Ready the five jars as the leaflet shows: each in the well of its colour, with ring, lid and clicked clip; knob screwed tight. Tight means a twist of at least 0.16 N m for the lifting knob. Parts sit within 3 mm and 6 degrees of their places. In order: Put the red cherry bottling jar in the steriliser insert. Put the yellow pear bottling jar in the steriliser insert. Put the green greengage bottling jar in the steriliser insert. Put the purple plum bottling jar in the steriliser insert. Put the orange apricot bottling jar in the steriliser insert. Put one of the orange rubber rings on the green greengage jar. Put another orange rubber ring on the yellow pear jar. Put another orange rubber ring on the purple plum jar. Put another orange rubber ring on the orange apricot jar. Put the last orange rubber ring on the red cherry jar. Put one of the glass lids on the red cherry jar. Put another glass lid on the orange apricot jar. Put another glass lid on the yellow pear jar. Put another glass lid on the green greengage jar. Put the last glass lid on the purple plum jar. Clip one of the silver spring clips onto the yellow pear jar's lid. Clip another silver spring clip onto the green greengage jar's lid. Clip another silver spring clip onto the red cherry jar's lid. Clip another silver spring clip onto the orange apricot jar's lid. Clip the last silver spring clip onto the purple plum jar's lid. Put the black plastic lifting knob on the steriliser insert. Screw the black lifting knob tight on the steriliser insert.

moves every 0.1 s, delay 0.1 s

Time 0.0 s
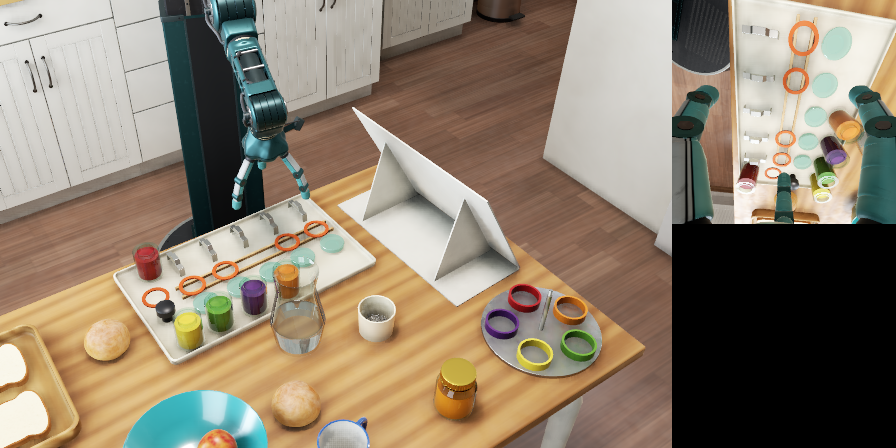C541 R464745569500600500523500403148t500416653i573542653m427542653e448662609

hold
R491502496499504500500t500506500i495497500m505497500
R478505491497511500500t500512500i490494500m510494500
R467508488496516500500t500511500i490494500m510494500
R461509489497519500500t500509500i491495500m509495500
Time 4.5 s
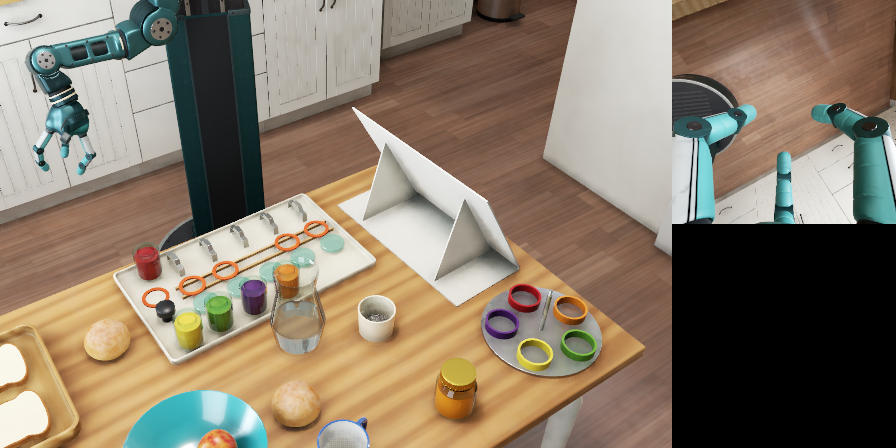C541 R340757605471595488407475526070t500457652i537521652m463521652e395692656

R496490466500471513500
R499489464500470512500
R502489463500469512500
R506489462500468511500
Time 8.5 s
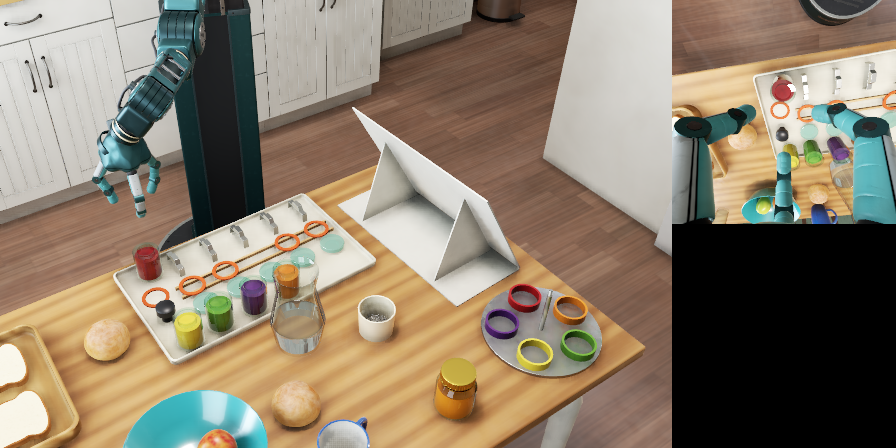C541 R400734544500600500600500493070t500457652i537521652m463521652e421677608

R500518501e501520500
R500520500e500520500
R500520500e500520499
R500520500e500520499
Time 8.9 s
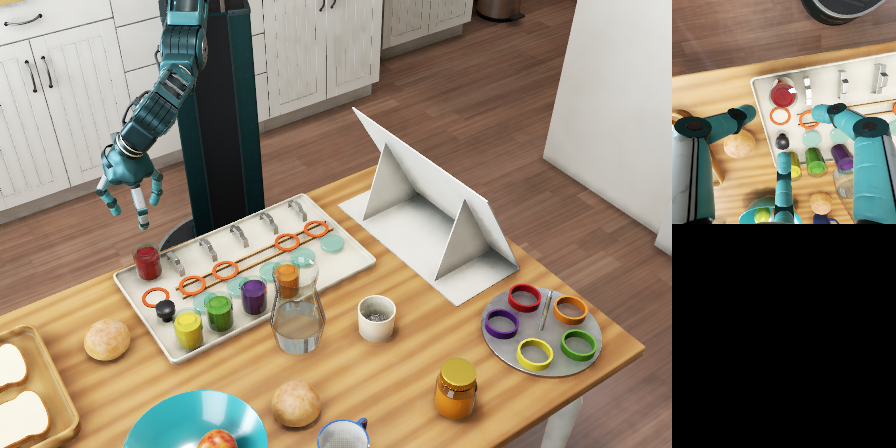C541 R400741544499600500600501493070t500457652i537521652m463521652e421685608

R500520500e500520500
R500520500e500520500
R500519500e500520500
R500519500e500520500
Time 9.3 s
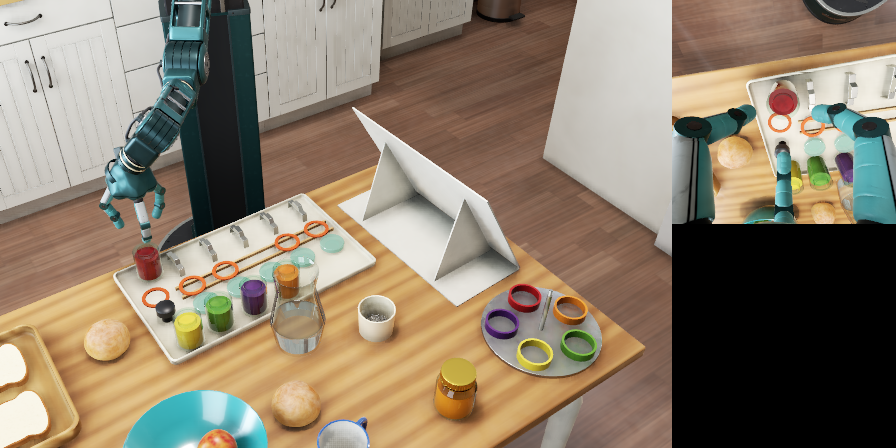C541 R400751544500600500600501493070t500457652i537521652m463521652e421693608

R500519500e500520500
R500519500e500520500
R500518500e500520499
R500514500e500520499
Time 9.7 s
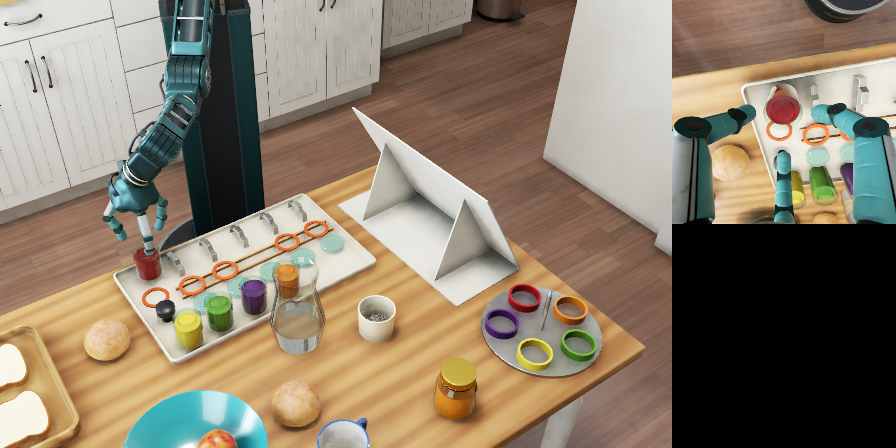C541 R400758544500600500600501493070t500457652i537521652m463521652e421702608

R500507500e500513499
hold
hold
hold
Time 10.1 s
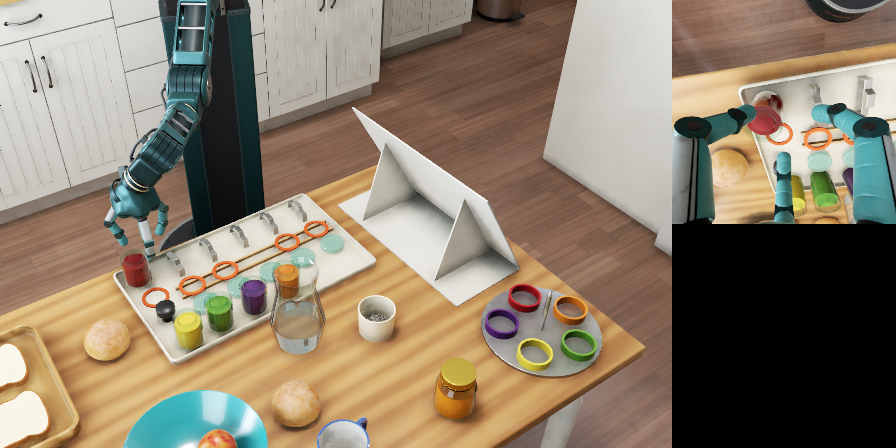C541 R400762543499600500600501492070t500457652i537521652m463521652e421708608

hold
R498501498500496500500
R496501496500492500500
R493500494500488500500
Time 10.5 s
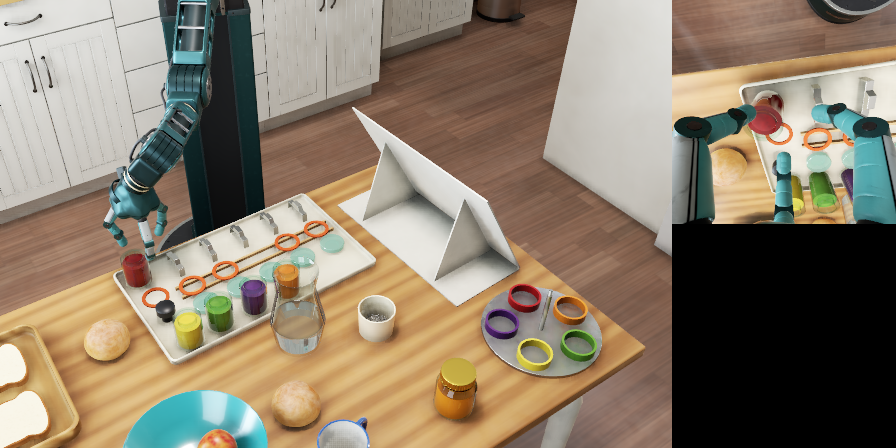C541 R400762543499600500600501495070t500457652i537521652m463521652e421707608

R491500493500484500500
R490500492500483500500
R491500493500484500500
R493500494500487500500
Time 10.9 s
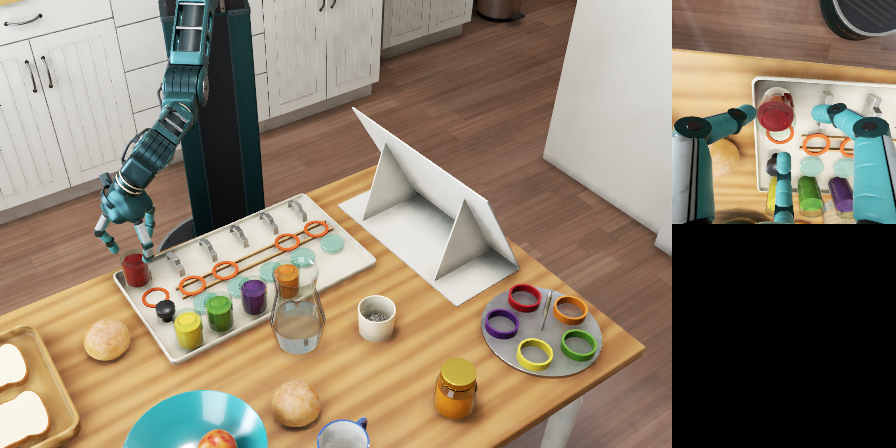C541 R396762540500600501598500519070t500457652i537521652m463521652e419708609

R495501495500491500500
R498501497499495500500
hold
hold
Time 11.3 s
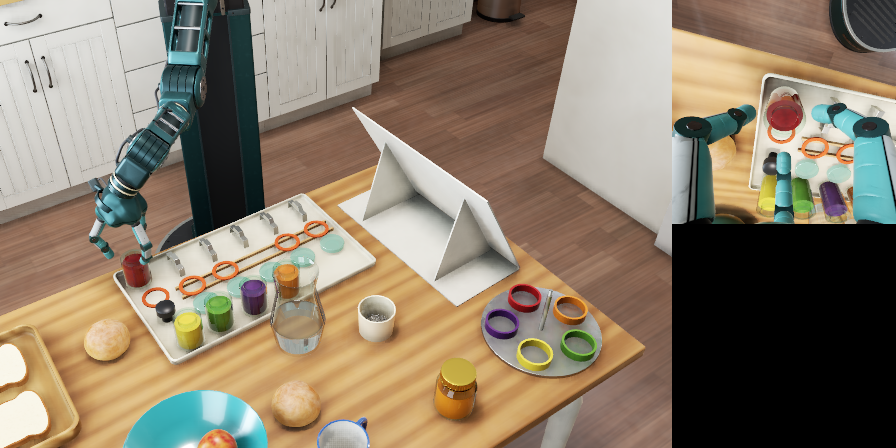C541 R394762538500600500595500530070t500457652i537521652m463521652e417708609

hold
R500511501
R500522501
R500526500
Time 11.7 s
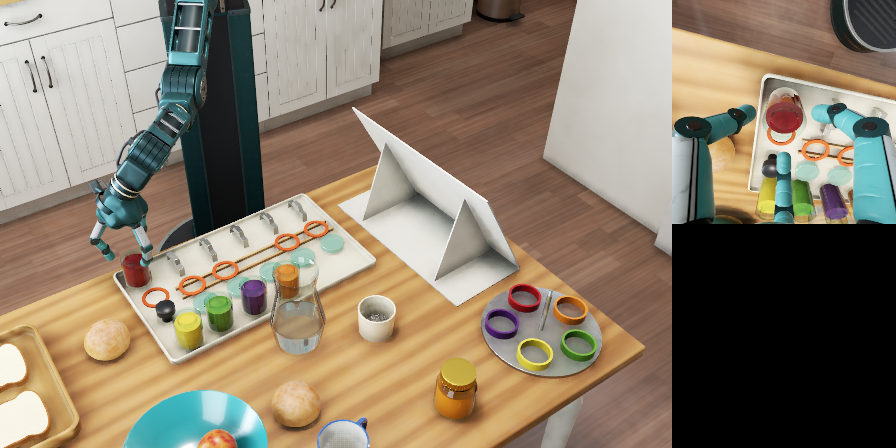C541 R394765538500600500595500530070t500457652i537521652m463521652e418709609

R500521499
R500512500
hold
hold
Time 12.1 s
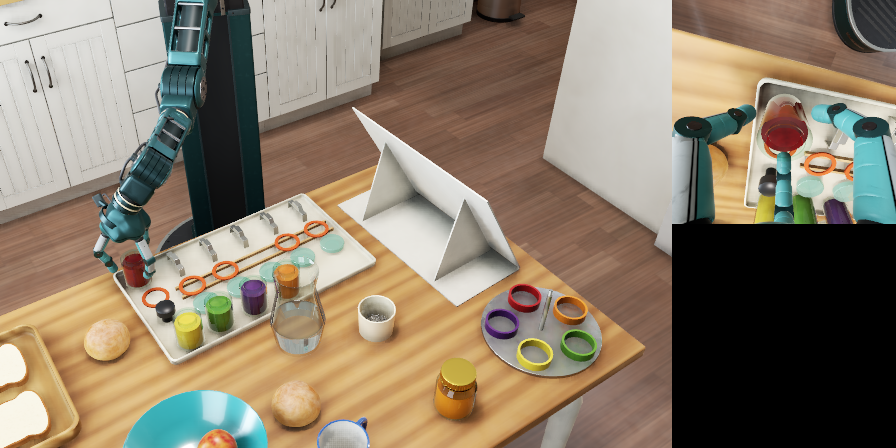C541 R394773538499600500595500530070t500457652i537521652m463521652e417708609

R500500500
hold
Rt500503500i498499500m502499500
R500500500t500508500i493496500m507496500
R500501500t500512500i490494500m510494500
Rt500511500i490494500m510494500
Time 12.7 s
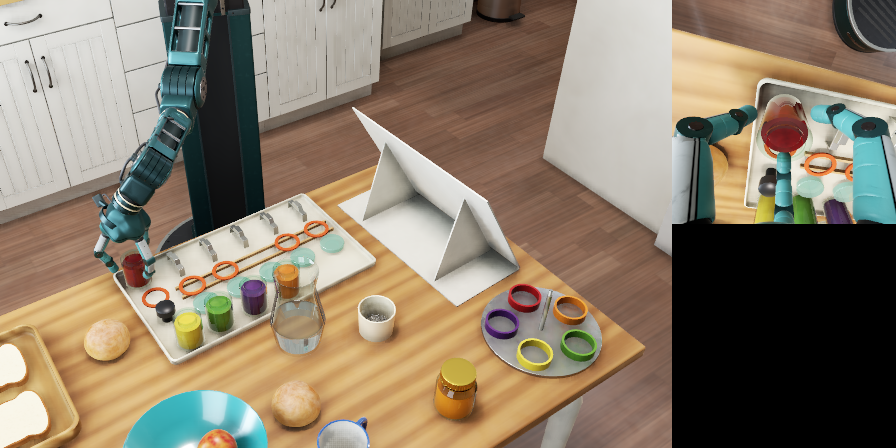C541 R394773538499600500595501530064t500460652i535520652m465520652e417708609

Rt500507498i491495497m509495497
Rt500517493i478487490m522487490
R500498500t500528487i466480480m534481480
R497488501t500529487i464479479m535480479
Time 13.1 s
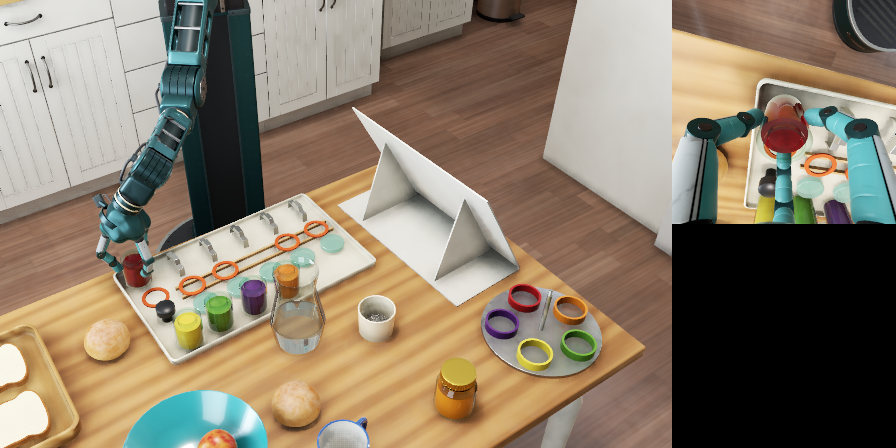C541 R394773538499600500595501530051t500466653i530517652m471517652e417708609

R493475503i465480479
R484465508500501499500
R474460513500503499500
R468458515500503500500
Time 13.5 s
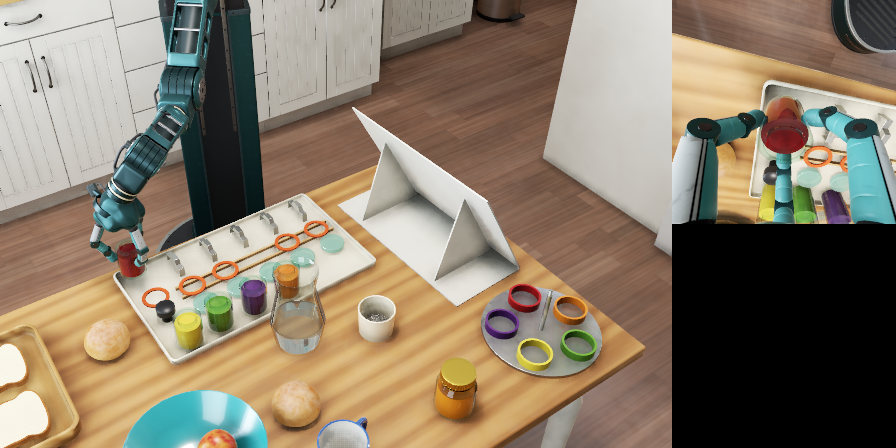C541 R392766539500600500595500530049t500468652i529517652m472516652e416710611

R467458515501503500500
R467458515501502500500
R466458516500502500500
R466459518500503500500
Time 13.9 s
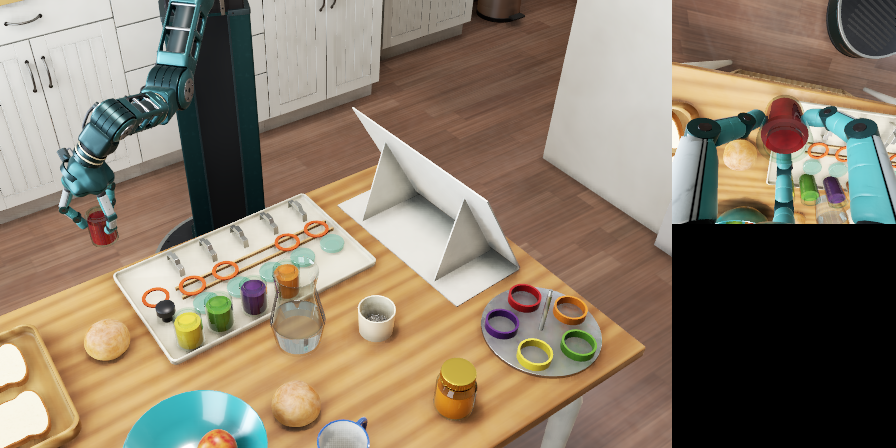C541 R377747546500600500597500526049t500468652i529517652m472516652e408709612

R466461519501503500500
R466462520501502500500
R465463522500502500500
R465464524500503501500
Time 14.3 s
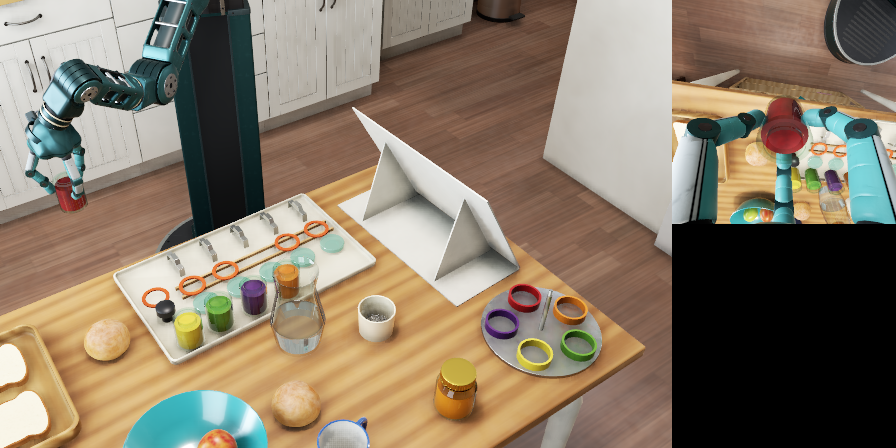C541 R362730554500600500598500522049t500468652i529517652m472516652e399705611

R465465525
R465466526500502500500
R464467526500502500500
R464468527500502500500
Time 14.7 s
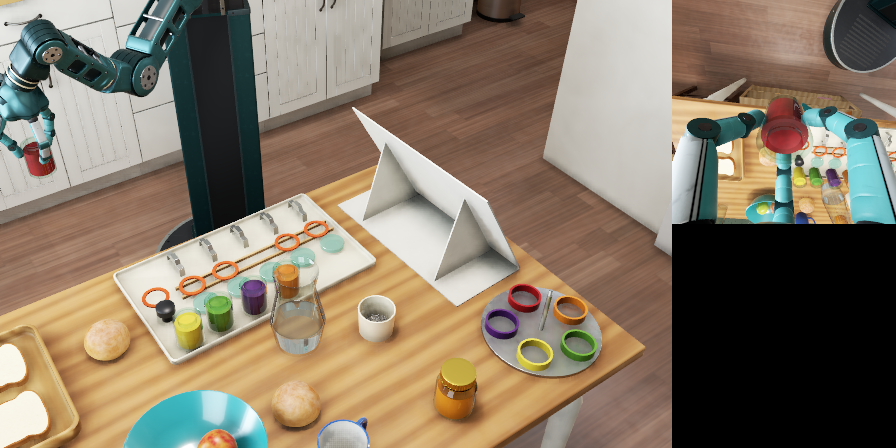C541 R347715564500600500598500519049t500468652i529517652m472516652e389700612

R464468527500502500500
R465468527500502500500
R468470526501502500500
R474476521
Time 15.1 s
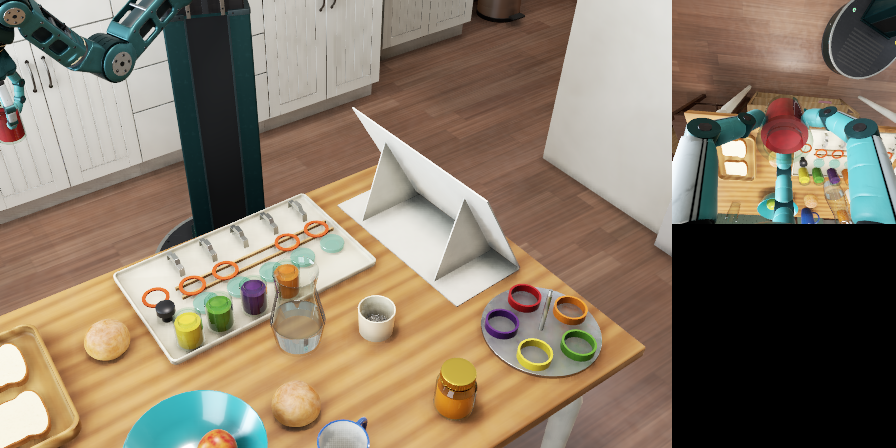C541 R333704573500600500599500516049t500468652i529517652m472516652e377692614

R482483514500501501500
R491491507
hold
hold
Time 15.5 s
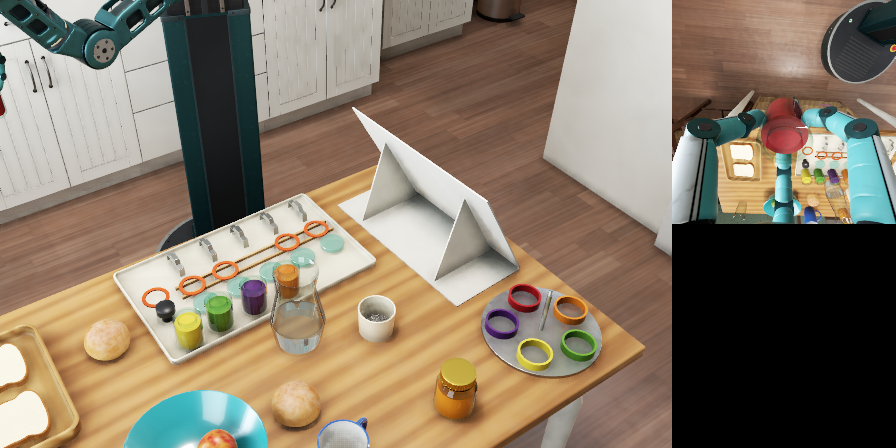C541 R323695581500600500599500514049t500468652i529517652m472516652e370686617

hold
hold
B501500503
B501500507
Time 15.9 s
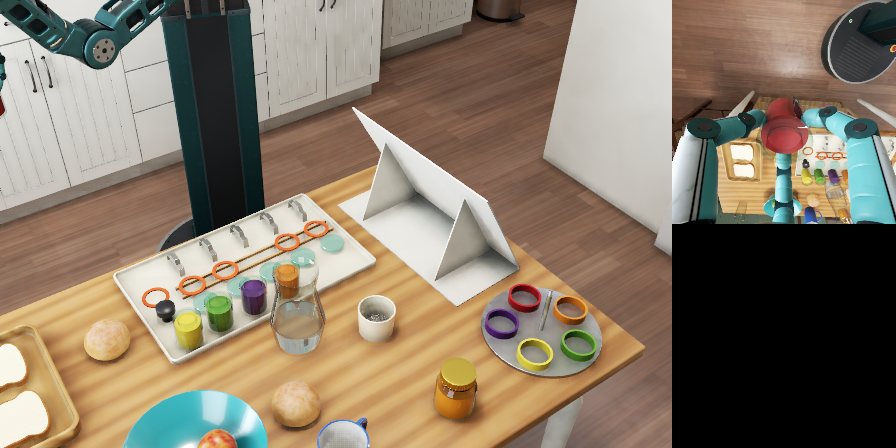C541 R323695581499600500599501514049t500468652i529517652m472516652e370686617

B502500513
B503500519
B505500525
B506500529
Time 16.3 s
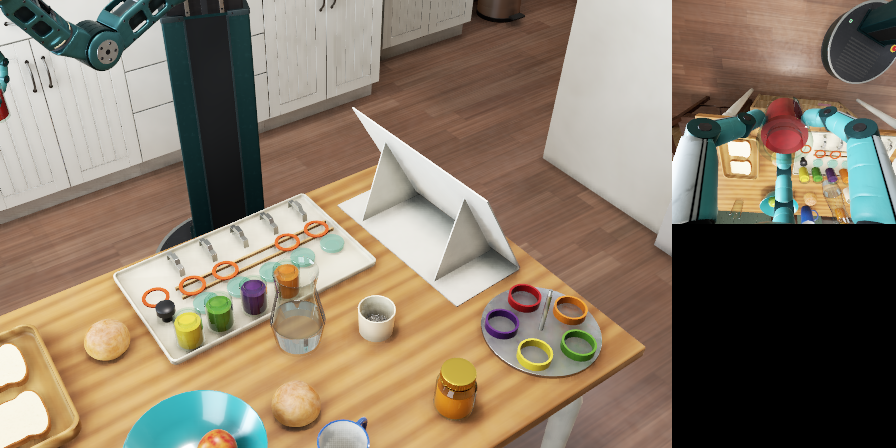C541 R327695577499600500598500518049t500468652i529517652m472516652e373686614

B507500534
B507500539
R501499500 B508500544
B509500549
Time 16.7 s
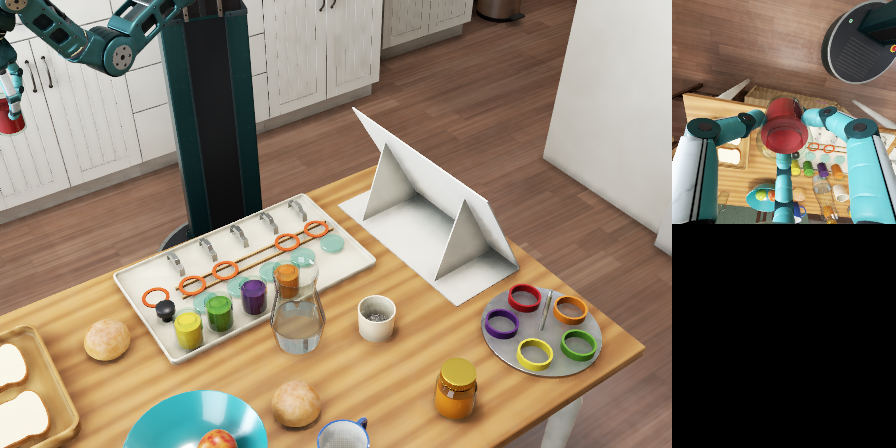C541 R340695566499600500596500527049t500468652i529517652m472516652e382686607

B510501553
B511501558
R502499500 B512501561
B513501565
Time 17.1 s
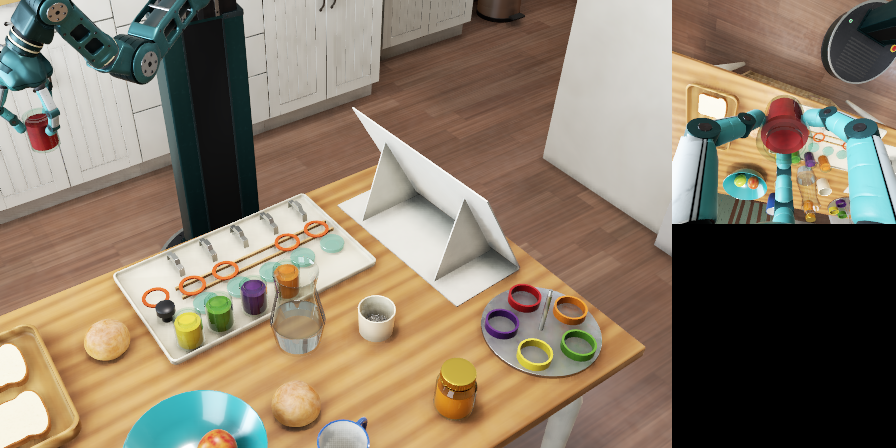C541 R362695551499600500591501542049t500468652i529517652m472516652e398686599

B513501568
B514501572
B514501575
B515501577
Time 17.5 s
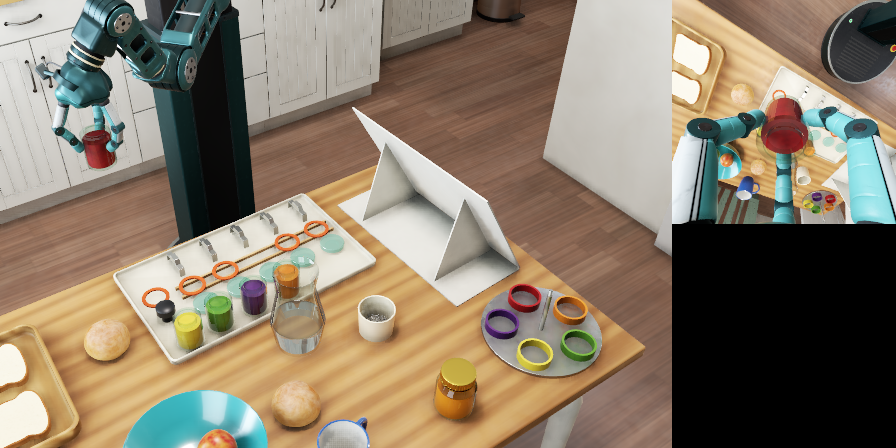C541 R394695537499600500581500559049t500468652i529517652m472516652e420686591

R501498500 B515501580
B516501582
B516501584
B516501585
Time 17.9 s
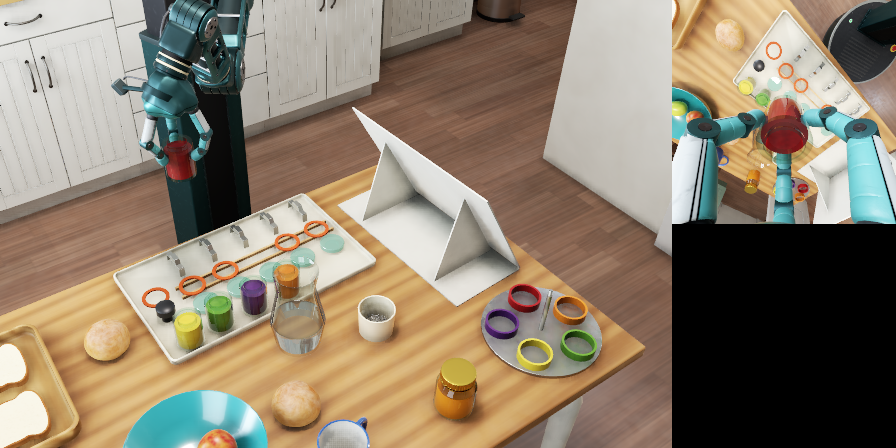C541 R429695530499600500567500574049t500468652i529517652m472516652e446686588

B516502587
R500499501 B517502588
B517502588
B517502587
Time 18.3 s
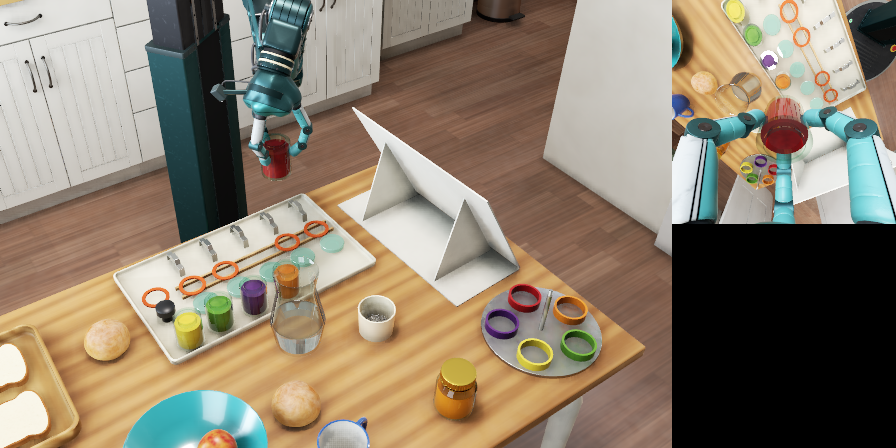C541 R479695533499600500543500590049t500468652i529516652m472516652e475686592

B517502587
B517502587
B516502586
B516502585
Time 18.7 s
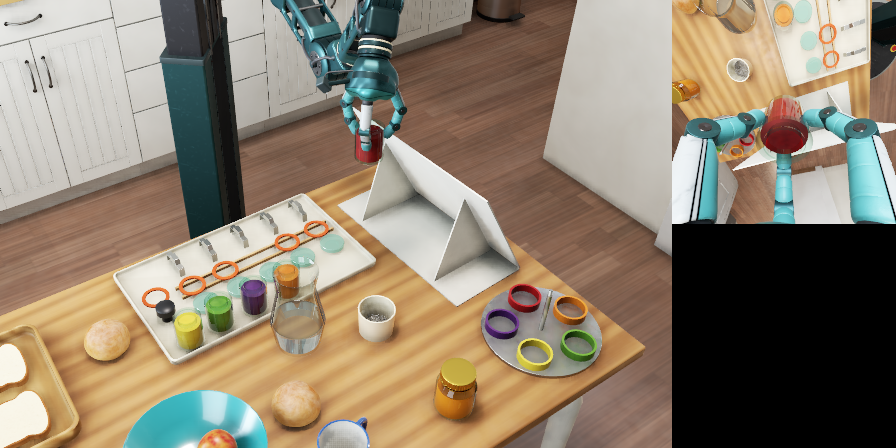C541 R522695547499600500518500598049t500468652i528516652m472516652e503686603

B516502583
B515502581
B515502579
B514502577
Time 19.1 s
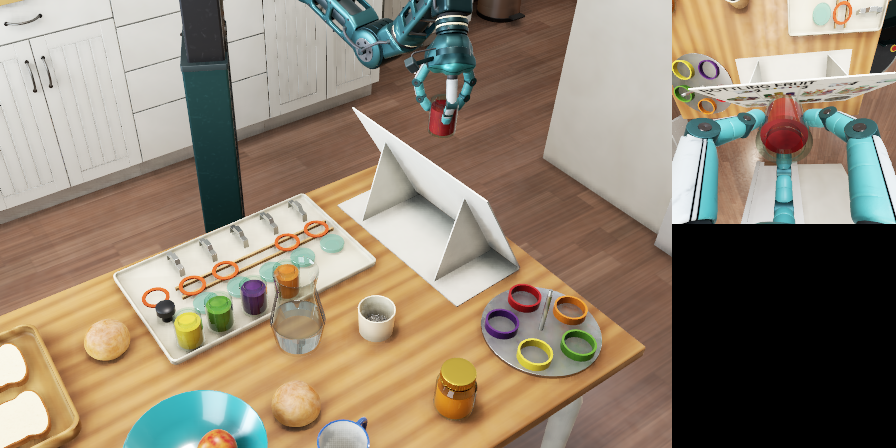C541 R558695571499600499493501600049t500468652i528516651m472516652e526686621

B514502573
B513502571
B513502568
R499499500501500500500 B512502564
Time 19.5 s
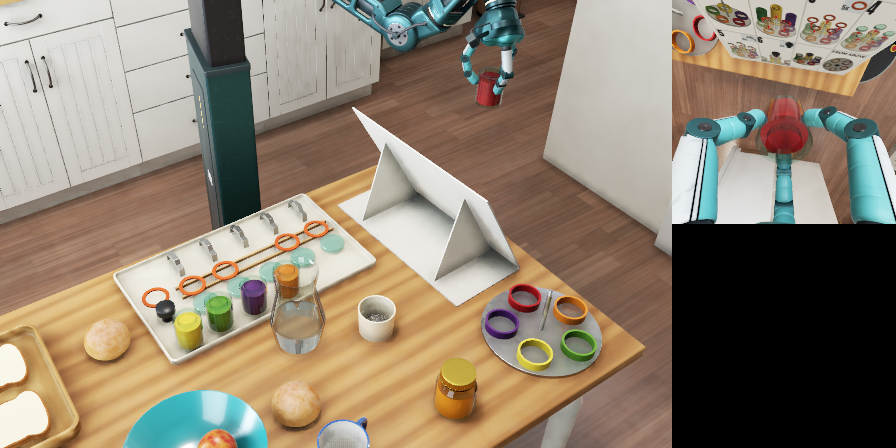C541 R581695596500600499473501596049t500468652i528516651m472516652e542686641

B511501560
B510501556
B510501553
B509501548
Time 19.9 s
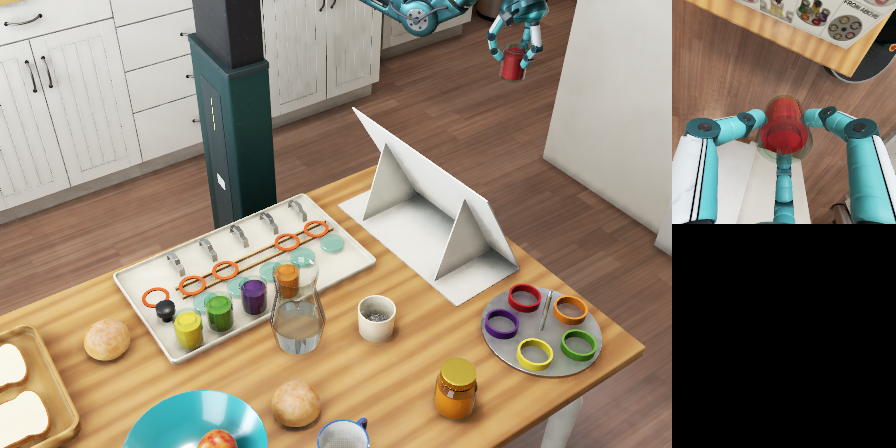C541 R601695626499600500454500589049t500468652i528516651m472516652e551686659

R499499500 B508501543
B507501539
B506501535
B505501529
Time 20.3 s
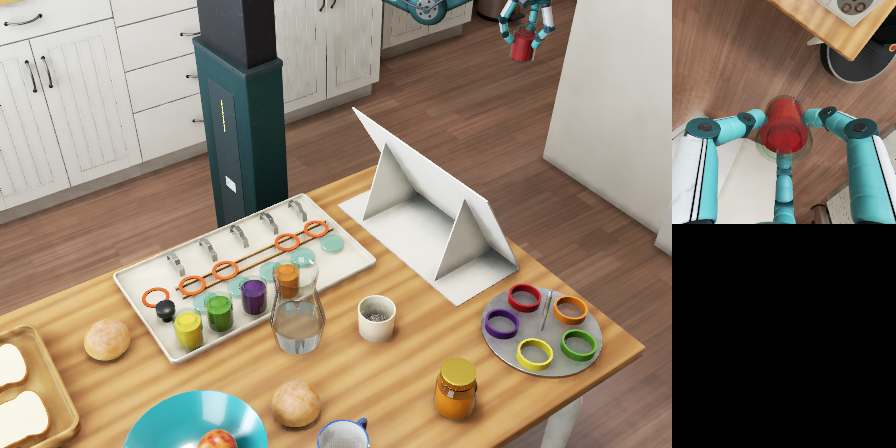C541 R609695647499600500443500582049t500468652i528516651m472516652e556686673

B504501524
R499499499 B503501519
B502501513
B501501508
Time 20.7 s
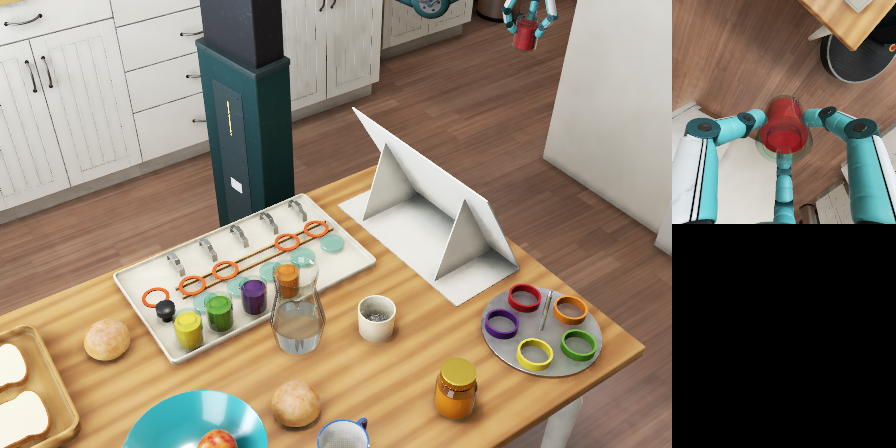C541 R613695659499600500437500577049t500468652i528516651m471516652e558686681

R499498499 B502501501
B510501488
R500499500 B523500469
R502500502 B535499446
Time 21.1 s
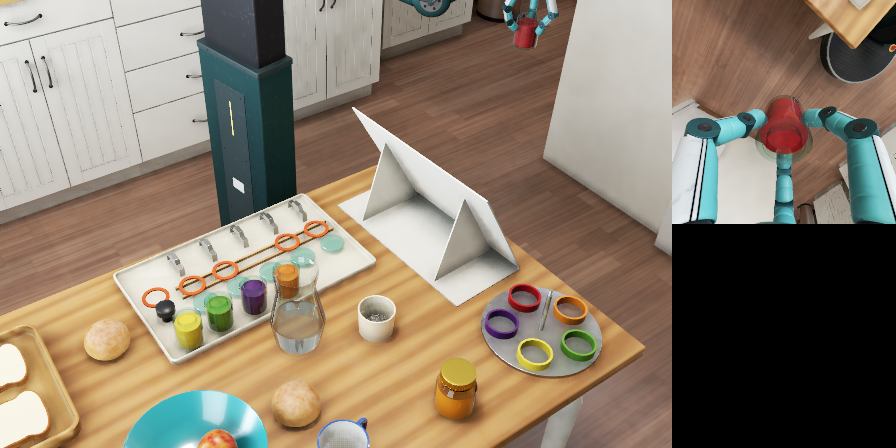C541 R613695661500600500436500577049t500468652i528516651m472516652e559686683

R504501502 B544498430
R503501500500501500500 B548497424
B549496422
B545496428
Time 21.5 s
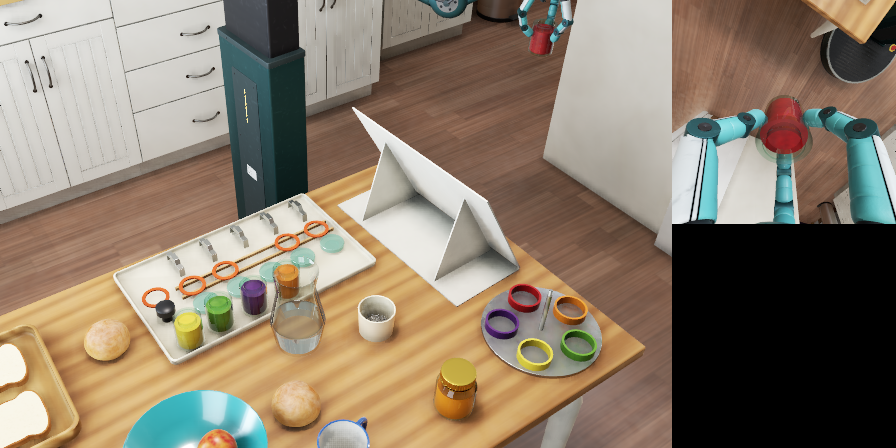C541 R622695650500600500449500586049t500468652i528516651m471516652e571686680

B537497442
B525498460
R498498501 B512498479
B503499493
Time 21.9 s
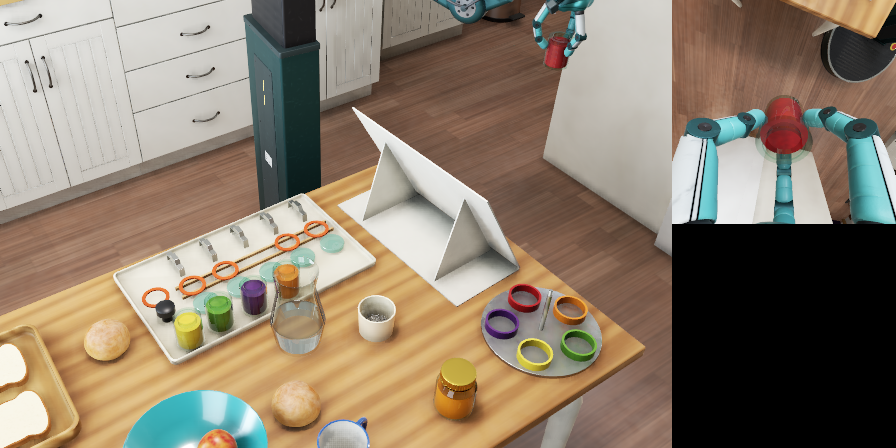C541 R626695637500600500463500593049t500468652i528516651m471516652e580686673

R497497500 B501499500
B502499499
B503499497
B504499496
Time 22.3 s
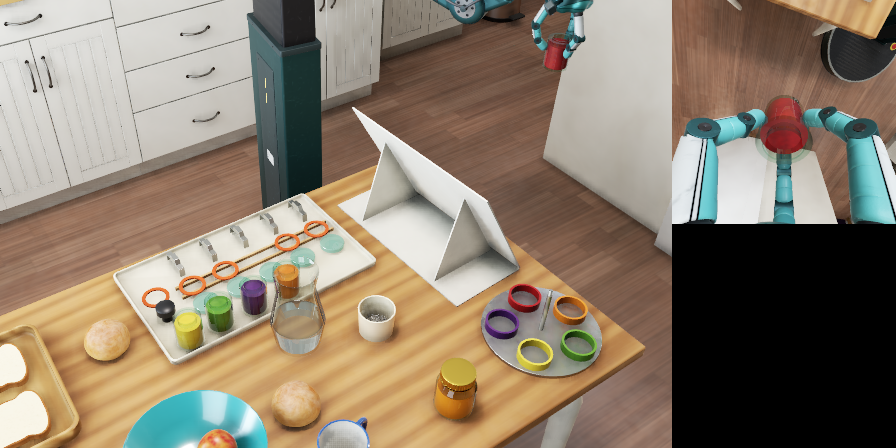C541 R625695634500600500466500594049t500468652i528516651m471516652e581686673

B505499494
B506499492
R498499500 B507499491
B507499490
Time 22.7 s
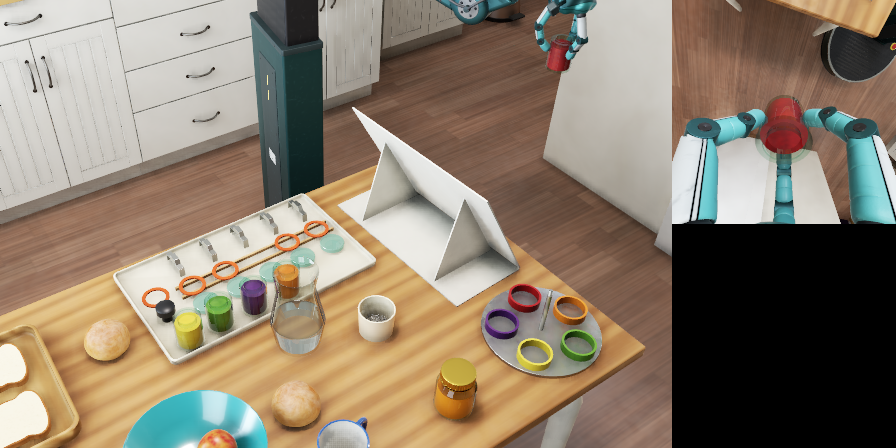C541 R627695633500600500467500594049t500468652i528516651m471516652e582686672

B508498489
B509498489
B510498489
B510499489
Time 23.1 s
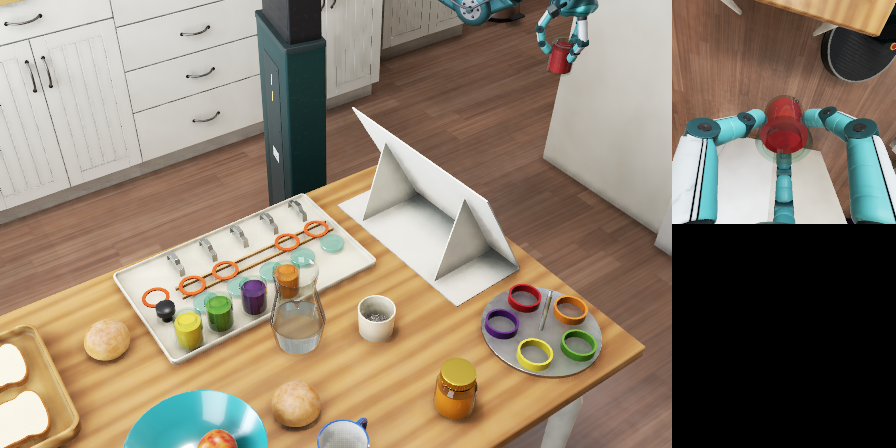C541 R627695630500600500470500595049t500468652i528516651m471516652e584686670

B510498487
B510498486
B510498486
B511499487
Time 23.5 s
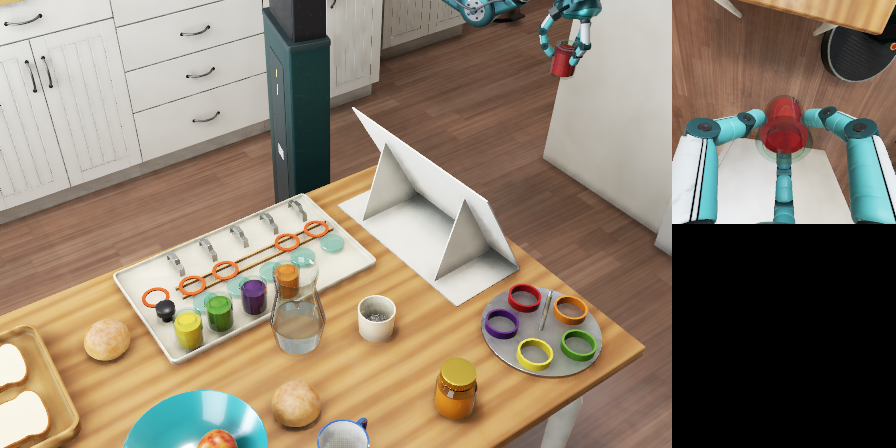C541 R628695626500600500475500597049t500468652i528516651m471516652e587686669

B511499487
B511499487
B511499486
Ri467480481m534479480 B511499486
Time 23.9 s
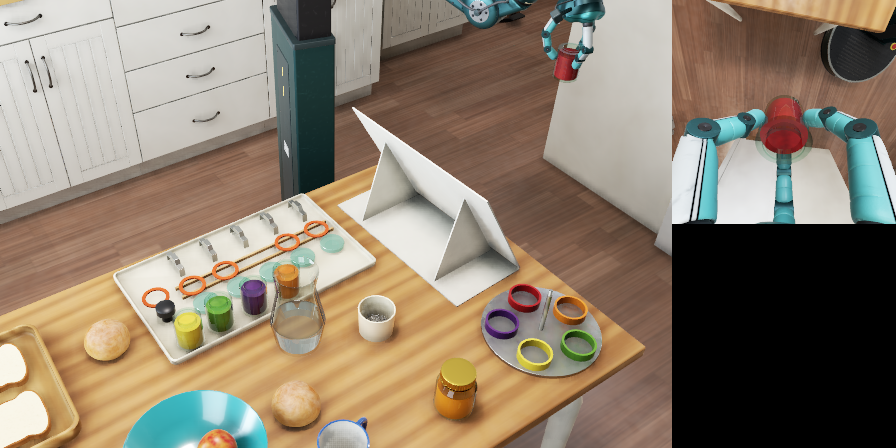C541 R629695622500600500479500598049t500468652i528516651m471516652e589686667

B510499487
B510499487
B510499487
B509499488
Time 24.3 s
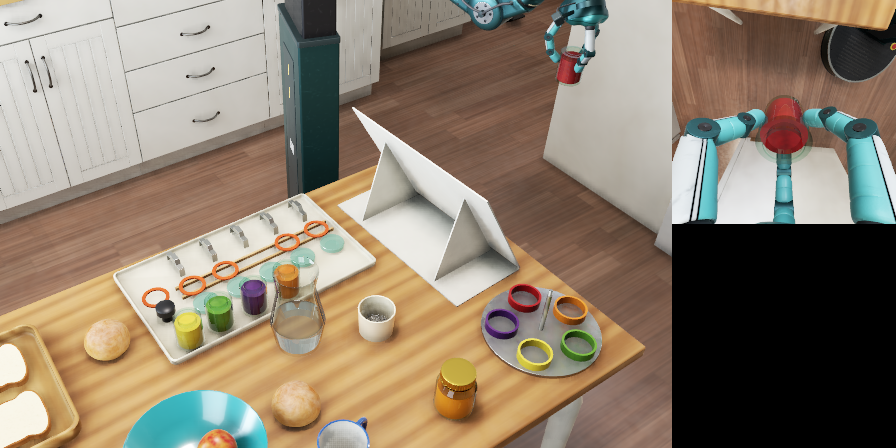C541 R629695618500600500483500598049t500468652i528516651m471516652e592686664

B508499489
Ri467480481m534479480 B508499489
Ri467480481m534479480 B508499490
Rt500529487i467480481m534479480 B507499491
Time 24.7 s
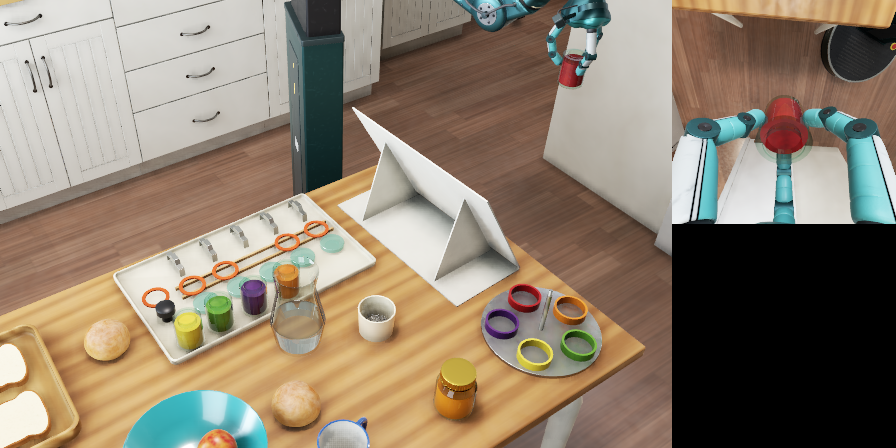C541 R630695615500600500486500599049t500468652i528516651m471516652e594686663

Ri467480481m534479480 B506499492
Ri467480481m534479480 B505499493
Ri467480481m534479480 B504499494
Ri467480481m534479480 B503499495
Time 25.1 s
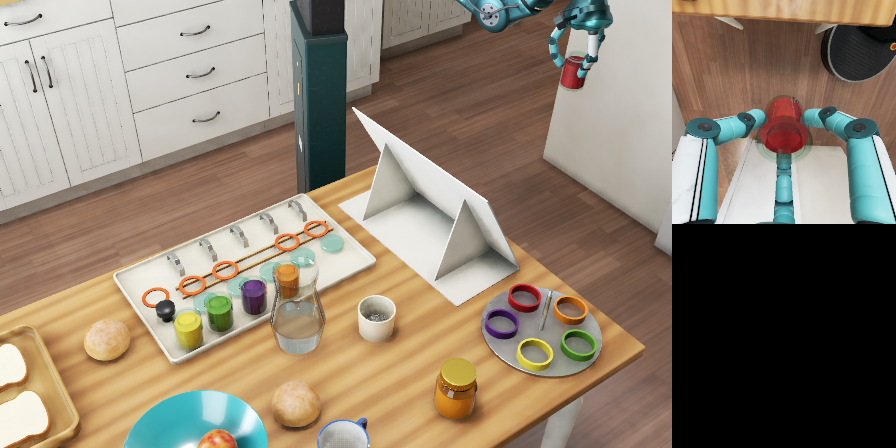C541 R630695613500600500488500599049t500468652i528516651m471516652e595686661

Ri467480481m534479480 B502499496
Ri467480481m534479480
Ri467480481m534479480
Ri467480481m534479480
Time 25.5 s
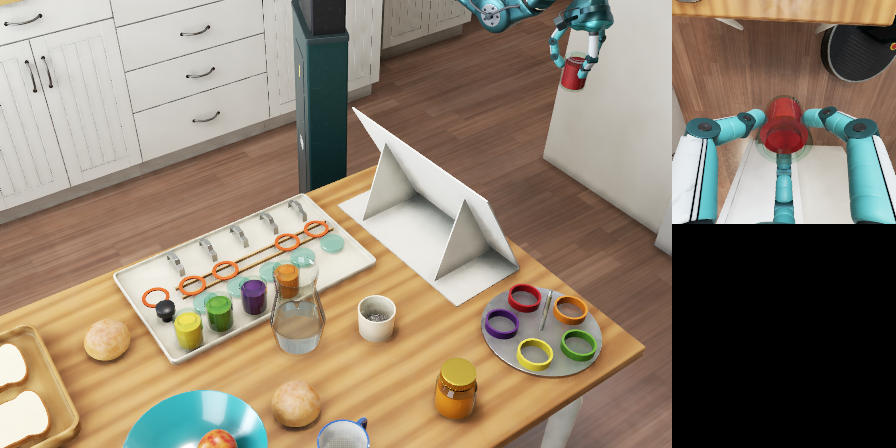C541 R630695613500600500489500599049t500468652i528516651m471516652e596686661

Ri467480481m534479480
Ri467480481m534479480
Ri467480481m534479480
Ri467480481m534479480
Ri467480481m534479480
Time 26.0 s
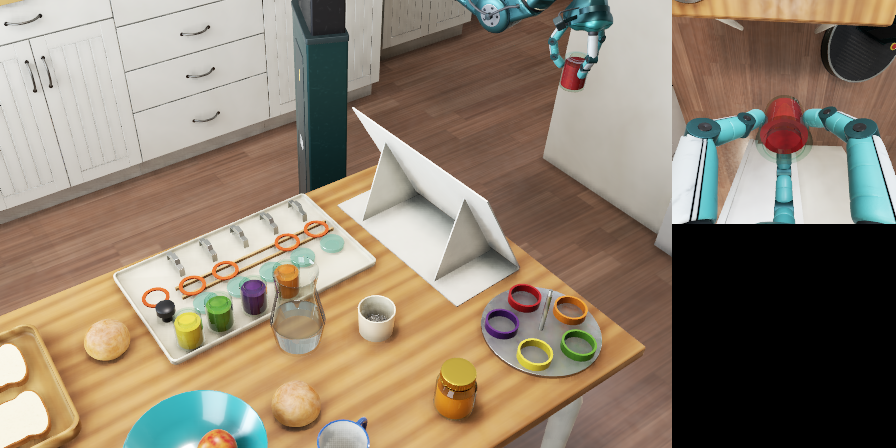C541 R630695613500600500489500599049t500468652i528516651m471516652e596686661

Ri467480481m534478480
Ri467480481m534478480
Ri467480481m534478480
Ri467480481m534478480 B500500500
Ri467480481m534478480
Ri467480481m534478480
Ri467480481m534478480
Ri467480481m534478480
Ri467480481m534478480
Ri467480481m534478480
Ri467480481m533478480
Ri467480481m533478480
Ri467480481m533478480
Ri467480481m533478480
Ri467480481m533478480
Ri467480481m533478480
Ri467480481m533478480
Ri467480481m533478480
Ri467480481m533478480
Ri467480481m533478480 B500500508
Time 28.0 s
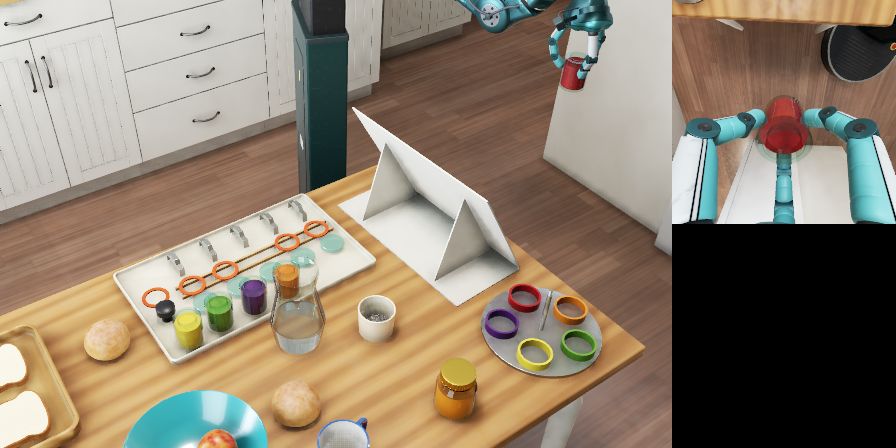C541 R630695612500600500489500599049t500468652i528516651m471516652e596686661

Ri467480481m533478480 B500500524
Ri467480481m533478480 B500500542
R501499503i467480481m533478480 B500500556
Ri467480481m533478480 B500500562
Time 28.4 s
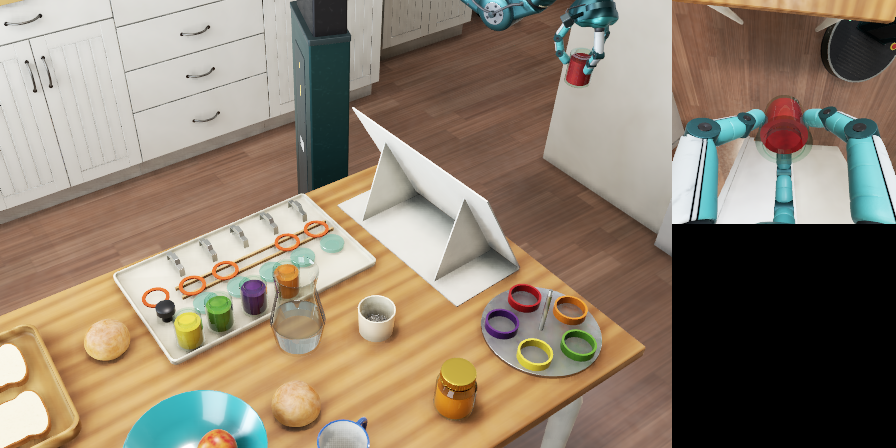C541 R634695617500600500485500599049t500468652i528516651m471516652e599686666

R501499502i467480481m533478480 B500500560
Ri467480481m533478480 B500500550
Ri467480481m533478480 B501500534
R498499498i467480481m533478480
